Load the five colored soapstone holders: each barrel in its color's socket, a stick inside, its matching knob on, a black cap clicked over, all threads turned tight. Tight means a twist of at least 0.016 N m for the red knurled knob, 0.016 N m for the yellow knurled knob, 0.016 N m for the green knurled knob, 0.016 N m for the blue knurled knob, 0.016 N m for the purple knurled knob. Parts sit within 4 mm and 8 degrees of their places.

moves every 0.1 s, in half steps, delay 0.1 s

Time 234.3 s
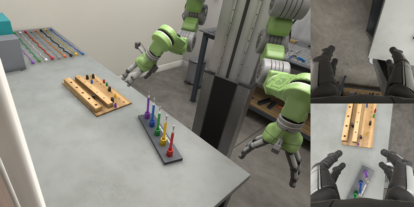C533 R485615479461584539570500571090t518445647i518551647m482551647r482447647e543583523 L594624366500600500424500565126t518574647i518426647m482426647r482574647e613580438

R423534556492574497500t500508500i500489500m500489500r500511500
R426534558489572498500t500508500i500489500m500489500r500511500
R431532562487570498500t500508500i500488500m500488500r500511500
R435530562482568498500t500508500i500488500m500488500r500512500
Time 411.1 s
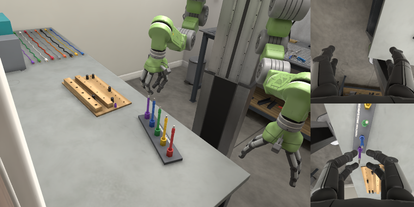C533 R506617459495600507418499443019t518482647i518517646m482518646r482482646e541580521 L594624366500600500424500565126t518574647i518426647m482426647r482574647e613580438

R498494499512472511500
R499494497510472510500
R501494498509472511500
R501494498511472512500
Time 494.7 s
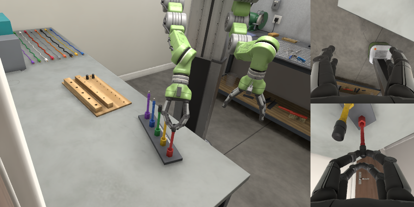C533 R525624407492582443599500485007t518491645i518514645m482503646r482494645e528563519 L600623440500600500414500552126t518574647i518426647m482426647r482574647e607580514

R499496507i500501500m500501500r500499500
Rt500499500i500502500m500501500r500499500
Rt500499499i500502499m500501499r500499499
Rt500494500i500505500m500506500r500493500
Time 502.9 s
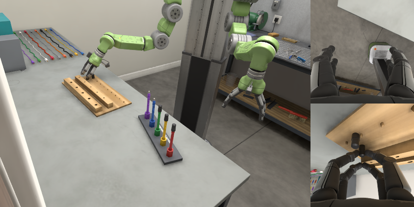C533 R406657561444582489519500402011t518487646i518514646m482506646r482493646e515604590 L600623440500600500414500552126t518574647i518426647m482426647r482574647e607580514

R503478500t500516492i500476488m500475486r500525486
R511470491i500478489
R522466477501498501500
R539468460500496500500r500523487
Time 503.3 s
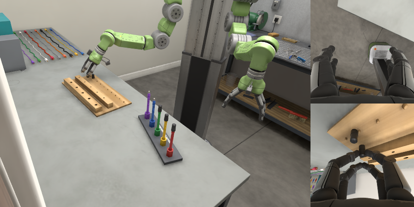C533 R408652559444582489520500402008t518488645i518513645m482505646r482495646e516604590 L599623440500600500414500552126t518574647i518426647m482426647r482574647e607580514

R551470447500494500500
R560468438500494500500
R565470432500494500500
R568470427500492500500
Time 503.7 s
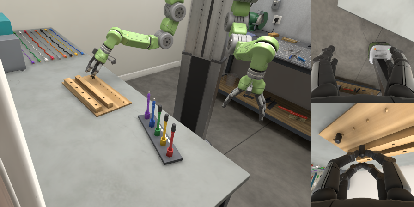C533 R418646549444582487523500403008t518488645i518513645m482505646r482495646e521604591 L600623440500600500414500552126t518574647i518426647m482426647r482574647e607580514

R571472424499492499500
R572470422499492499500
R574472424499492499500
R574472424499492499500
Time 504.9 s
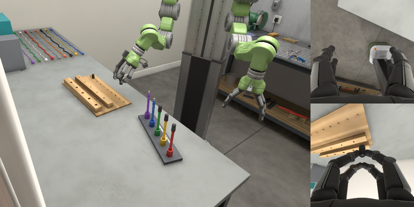C533 R467626495447582477540500408008t518488645i518513645m482505646r482495646e521601581 L600623440500600500414500552126t518574647i518426647m482426647r482574647e607580514

R572470425500492500500
R571470424500492500500
R571470424499492499500
R571472427499492499500
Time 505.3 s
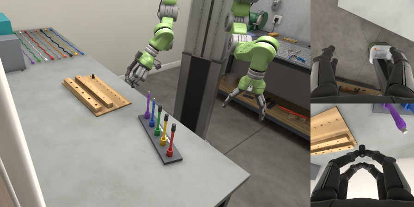C533 R483620478448582475545501411008t518488645i518513645m482505646r482495646e522597567 L600623439500600500414500552126t518574647i518426647m482426647r482574647e607580514

R570472428499492499500
R567476431499492499500
R561480437499492499500
R552486450499494499500
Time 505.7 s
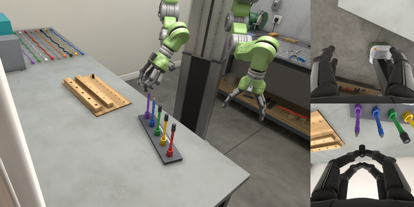C533 R498615461450582472550500413008t518488645i518513645m482505646r482495646e526591553 L600623439500600500414500552126t518574647i518426647m482426647r482574647e607580514

R540494461499494499500
R522504477
R508510491
R501508501
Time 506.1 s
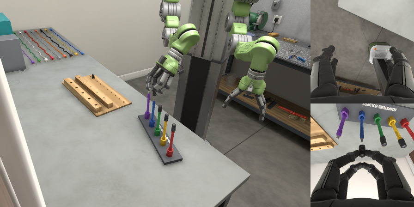C533 R506615453451582470552500415008t518488645i518513645m482505646r482495646e530587546 L600623439500600500414500552126t518574647i518426647m482426647r482574647e607580514

hold
R499500504
hold
hold
hold
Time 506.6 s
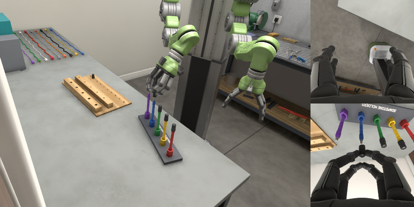C533 R506615453451582470552500415008t518488645i518513645m482505646r482495646e530587546 L600623439500600500414500552126t518574647i518426647m482426647r482574647e607580514

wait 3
R499498504
hold
R499498504
hold
hold
R499506504
R499512504
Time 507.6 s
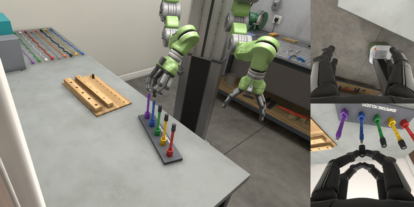C533 R506615453451582470552500415008t518488645i518513645m482505646r482495646e530587546 L600623439500600500414500552126t518574647i518426647m482426647r482574647e607580514

R499516504
R499518504
R499518504
R499516504
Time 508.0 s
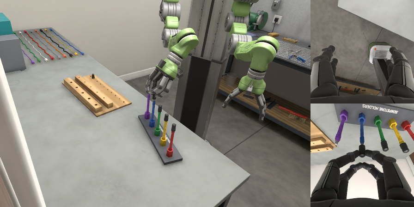C533 R506618454451582470552500415008t518488645i518513645m482505646r482495646e529589547 L600623439500600500414500552126t518574647i518426647m482426647r482574647e607580514

R500514503
R500512503
R499508504
R497504503
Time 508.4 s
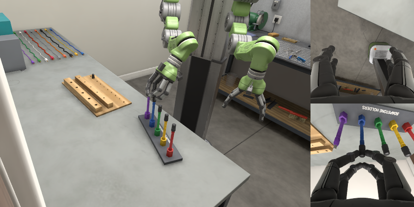C533 R506622454451582470552500415008t518488646i518512645m482505646r482495646e529589547 L600623440500600500414500552126t518574647i518426647m482426647r482574647e607580514

hold
hold
R500504503t501518491i500475487m500473483r500527483
R500510503t501524487i500467480m500465476r500535476
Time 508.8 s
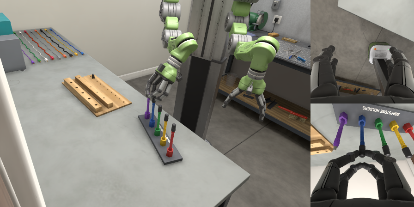C533 R506623454451582470552500415008t518488646i518512645m482505646r482495646e529590548 L600623439500600500414500552126t518574647i518426647m482426647r482574647e607580514

R500514503t500524486i500466479m500464474r500536475
R499514504t500524486
R499518504
R497524503i500465479
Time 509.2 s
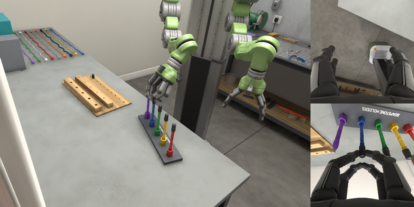C533 R506624453451582469552499415007t518489645i518512645m482504646r482495646e529590548 L600623440500600500414500552126t518574647i518426647m482426647r482574647e607580514

R496528504503500500500t501523487
R497530506
hold
R496528507
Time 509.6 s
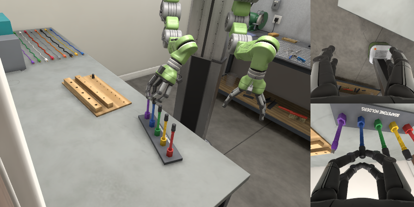C533 R506625453451582469552499415007t518489644i518512645m482504646r482495646e529590547 L600623440500600500414500552126t518574647i518426647m482426647r482574647e607580514

hold
hold
R496518507
R496510507t500518491i500473486m500472482r500528482
R496504507t500506497i500490496m500489495r500510495
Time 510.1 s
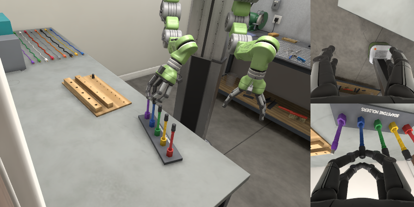C533 R506625453452582469552499415007t518489645i518512645m482504646r482495646e529590547 L600623440500600500414500552126t518574647i518426647m482426647r482574647e607580514

R497498506t500499500i500500501m500501500r500499500
R497498506t500499500i500501500m500501500r500499500
Rt500499500i500502500m500502500r500499500
R499498504t500499500m500502500r500499500
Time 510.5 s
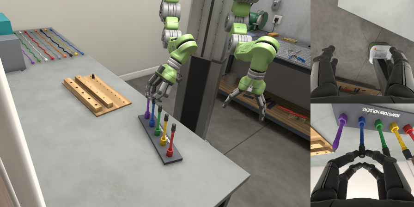C533 R506624453452582470552500415011t518486645i518514646m482506646r482493646e529590547 L600623439500600500414500552126t518574647i518426647m482426647r482574647e607580514

Rt500494500i500505500m500506500r500494500
Rt500491501i500508501m500512500r500488500
Ri500507501
Rt501497501i500503501m500509500r500492500
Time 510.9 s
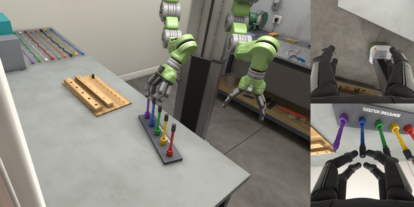C533 R506624454451582470552500415021t518481645i518518645m482512646r482488646e529590548 L600623440500600500414500552126t518574647i518426647m482426647r482574647e607580514

Rt501501500i500500501
R500496503t500502500
R499484504i500499500
R499470504
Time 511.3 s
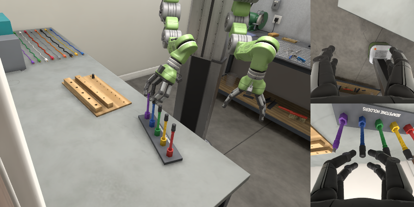C533 R506624454451582470552500415026t519479646i518521647m482520646r482480646e529590548 L600623439500600500414500552126t518574647i518426647m482426647r482574647e607580514

R494460509t500500501
R488456516
R472466534501502499500
R457484556501504499500
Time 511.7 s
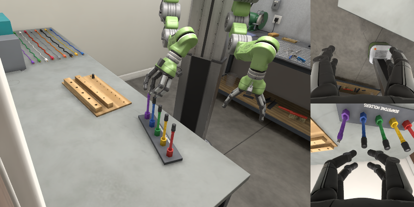C533 R504616455451582470552500415025t518479647i518521646m482521646r482480646e529589547 L600623439500600500414500552126t518574647i518426647m482426647r482574647e607580514

R445498569501506499500
R438510576503506497500
R433518580503506497500
R432524582503506497500
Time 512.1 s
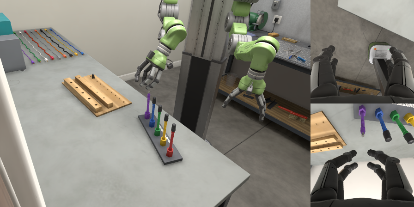C533 R493615469452583472550500413025t518479647i518521646m482521646r482480646e524593557 L600623440500600500414500552126t518574647i518426647m482426647r482574647e607580514

R431526583503506497500
R432526585503506497500
R431526586503508497500
R431526586501508499500
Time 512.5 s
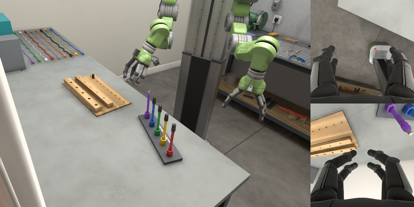C533 R478621486453585475546500411025t518479647i518521646m482521646r482480646e521598572 L600623440500600500414500552126t518574647i518426647m482426647r482574647e607580514

R429526585501506499500
R431526583503506497500
R432526585503506497500
R432526585503506497500
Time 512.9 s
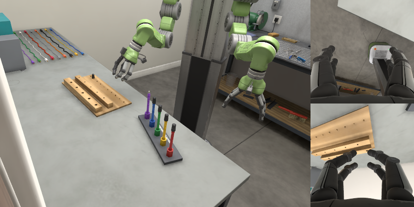C533 R463627505455586479542500409025t518479647i518521646m482521646r482480646e521601584 L600623440500600500414500552126t518574647i518426647m482426647r482574647e607580514

R432526585501508499500
R433526583501508499500
R432524582503506497500
R432526585503506497500
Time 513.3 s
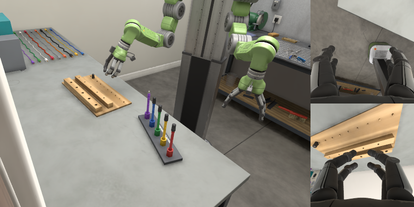C533 R448633523456588481538499407025t518479647i518521646m482521646r482480646e523602591 L600623440500600500414500552126t518574647i518426647m482426647r482574647e607580514

R432526585501506499500
R431526583501506499500
R432526582503508497500
R433524580503508497500
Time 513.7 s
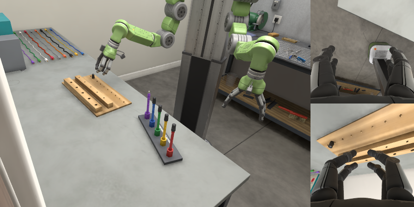C533 R433639542457589484534499406025t518479647i518521646m482521646r482480646e522603592 L600623440500600500414500552126t518574647i518426647m482426647r482574647e607580514

R439526577503506497500
R443526570501504499500
R454526559501504499500
R464526546501504499500
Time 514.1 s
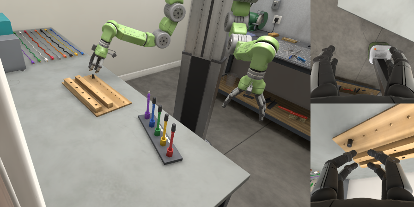C533 R420644556459590487530499405025t518479647i518521646m482521646r482480646e516603590 L600623440500600500414500552126t518574647i518426647m482426647r482574647e607580514

R478524529
R492518514501502501500
R499508504
R503502500
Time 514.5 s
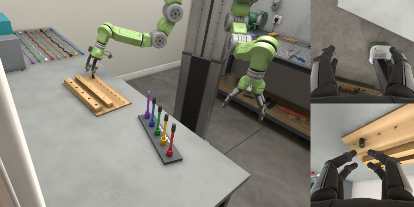C533 R413650565460591488528500404025t518479647i518521646m482521646r482480646e513603590 L599623440500600500414500552126t518574647i518426647m482426647r482574647e607580514

hold
hold
hold
hold
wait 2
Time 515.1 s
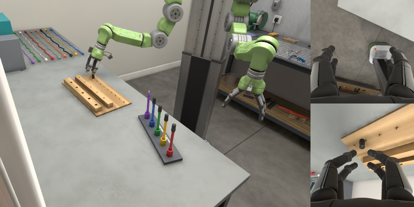C533 R413651565459591488528500404025t518479647i518521646m482521646r482480646e513603590 L600623440500600500414500552126t518574647i518426647m482426647r482574647e607580514

hold
R503498500
hold
R503500500
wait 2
R501506501
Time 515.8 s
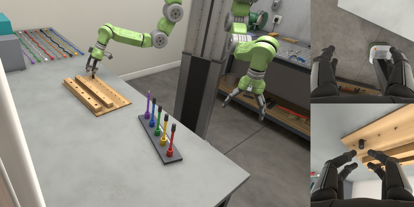C533 R414651565459591488528500404025t518479647i518521646m482521646r482480646e513603590 L600623440500600500414500552126t518574647i518426647m482426647r482574647e607580514

R501514501
R501520501
R500522503t500504499i500497500m500498500r500502500
R501518504t500506499i500495500m500496500r500504500
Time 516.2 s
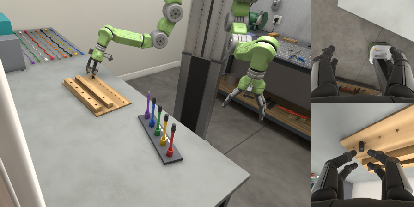C533 R414654565459591488528500404025t518479647i518521646m482521646r482480646e514603590 L600623440500600500414500552126t518574647i518426647m482426647r482574647e607580514

R503514503t500505500m500496500
Rt500504500i500495500m500496500r500504500
Rt500504500i500495500m500496500r500504500
Rt500505500i500495500m500496500r500504500
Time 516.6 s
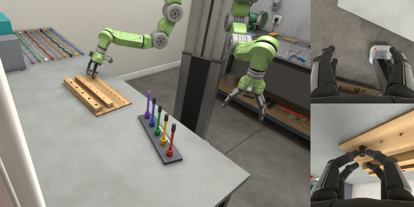C533 R414657565459591489528500404015t518485646i518516647m482517646r482484646e514604591 L600623440500600500414500552126t518574647i518426647m482426647r482574647e607580514

Rt501500500i500499500m500496500r500504500
Rt500499500m500496500r500504500
Ri500500499m500496500r500504500
Rm500496500r500504500
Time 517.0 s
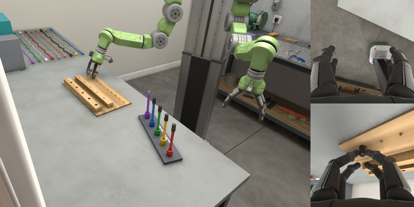C533 R414657565459591488528500404012t519486647i518514647m482513646r482488646e514604591 L600623440500600500414500552126t518574647i518426647m482426647r482574647e607580514

Rm500495500r500504500
Rm500495500r500504500
Rm500495500r500504500
Rt500506498i500492497m500493497r500507497
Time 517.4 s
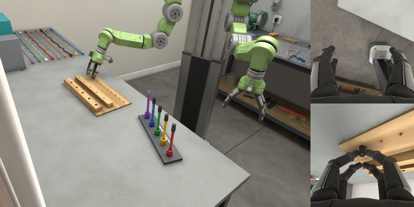C533 R414657565459591488528500404013t518485647i518515646m482508647r482492646e514604591 L600623440500600500414500552126t518574647i518426647m482426647r482574647e607580514

Rt500513495i500483493m500485492r500516492
Rt500519492i500475488m500477486r500523486
Rt500517492
R501488501t500517492r500522487
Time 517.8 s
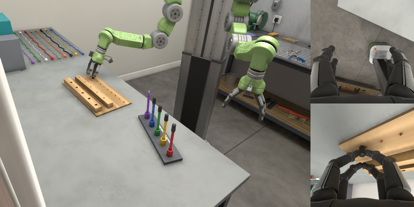C533 R414657565459591488528500404009t518488646i518513646m482505646r482494646e514604591 L600623440500600500414500552126t518574647i518426647m482426647r482574647e607580514

R503476500
R508470491
R519470480500498500500
R535468464500496500500
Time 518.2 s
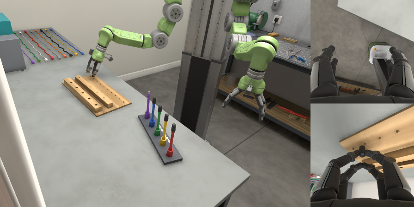C533 R414653564459591488528500404008t518488646i518512646m482505645r482495645e514603590 L599623440500600500414500552126t518574647i518426647m482426647r482574647e607580514

R547466451499496499500
R556466440499496499500
R561468434500494500500
R565470430500494500500
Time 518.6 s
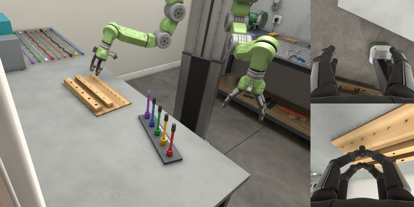C533 R422647555460591487530500405008t518488646i518512646m482505645r482495645e519603591 L600623440500600500414500552126t518574647i518426647m482426647r482574647e607580514

R568468427499494499500
R568468424499492499500
R568468424499492499500
R570470425499494499500
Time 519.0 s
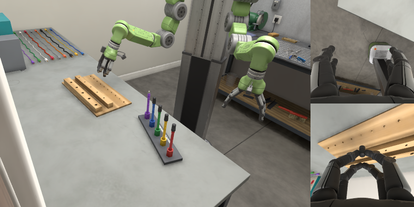C533 R436640539460590486534500406008t518488646i518512646m482505645r482495645e522603591 L600623440500600500414500552126t518574647i518426647m482426647r482574647e607580514

R570468423499494499500
R570468423500492500500
R568468424499492499500
R570468425499494499500
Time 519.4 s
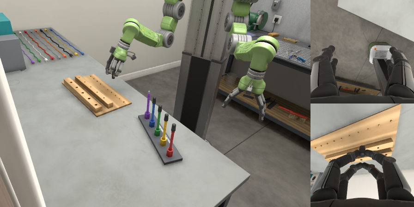C533 R454632520461590484540501408008t518488646i518512646m482505645r482495645e521601588 L600623440500600500414500552126t518574647i518426647m482426647r482574647e607580514

R568468424499494499500
R568468424499492499500
R568466424499492499500
R570468425499494499500
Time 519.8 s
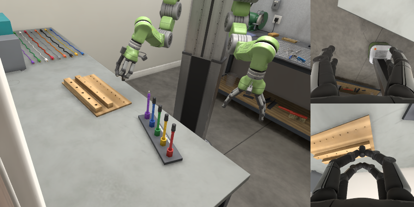C533 R467626505461590482543500410008t518488646i518512646m482505645r482495645e519599580 L600623440500600500414500552126t518574647i518426647m482426647r482574647e607580514

R570468425499494499500
R567468428500494500500
R565470430500494500500
R563474433499494499500
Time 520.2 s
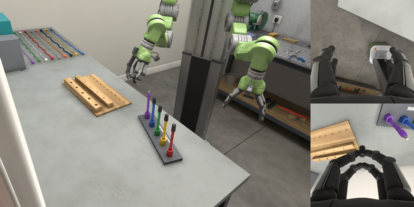C533 R482619488462590480547500412008t518488646i518512646m482505645r482495645e520595567 L600623439500600500414500552126t518574647i518426647m482426647r482574647e607580514

R557478438499494499500
R547486448499494499500
R538494461499494499500
R522504480
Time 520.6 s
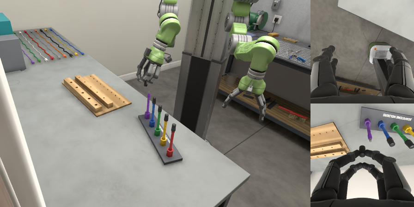C533 R497614471463591479551501414008t518488646i518512646m482505645r482495645e523590555 L600623439500600500414500552126t518574647i518426647m482426647r482574647e607580514

R508510494
R501508501
hold
hold
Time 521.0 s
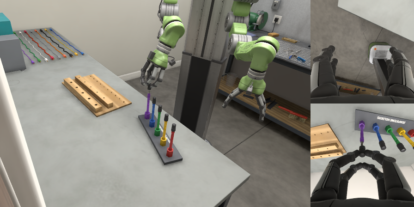C533 R500616468464591478553500415008t518488646i518512646m482505645r482495645e524590553 L600623439500600500414500552126t518574647i518426647m482426647r482574647e607580514

hold
hold
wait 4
R496498504
hold
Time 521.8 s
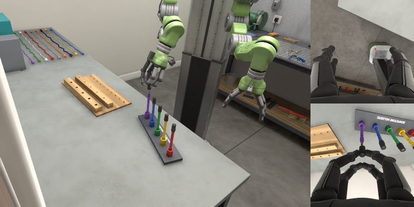C533 R500616468464591478553500415008t518488646i518512646m482505645r482495645e524590553 L600623439500600500414500552126t518574647i518426647m482426647r482574647e607580514

hold
hold
R500506503
R500514503
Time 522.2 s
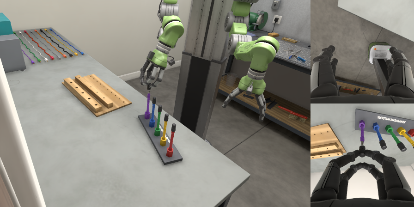C533 R499616468464591478553500415008t518488646i518512646m482505645r482495645e524590553 L600623439500600500414500552126t518574647i518426647m482426647r482574647e607580514

R500518506
R499518504
R500518503
R500516503
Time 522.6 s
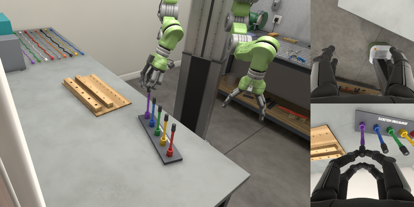C533 R499620468464591478553500415008t518488646i518512646m482505645r482495645e524591554 L600623439500600500414500552126t518574647i518426647m482426647r482574647e607580514

R499516504
R499512504
R500506503
hold
